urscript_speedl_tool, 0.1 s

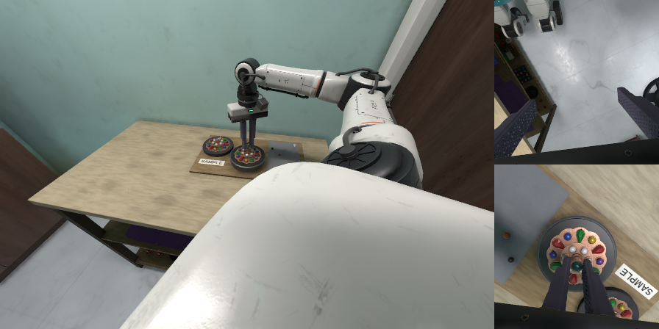R 3 385 529, 0 100 0, -93 0 -36, 19. L -453 30 -183, 0 100 0, -49 0 -87, 128. Base. Head -61 43. Camera 485, 0 68 73, 100 0 0

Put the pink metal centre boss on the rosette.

speedl(in_tool([0.000, 0.000, 0.029, 0.00, 0.00, 0.00]), a=5) # right
rq_move(255) # right
speedl(in_tool([0.000, 0.000, 0.000, 0.00, 0.00, 0.00]), a=5) # left
rq_move(0) # left
set_base([0.000, 0.000, 0.00])
set_head([0.00, 0.00])
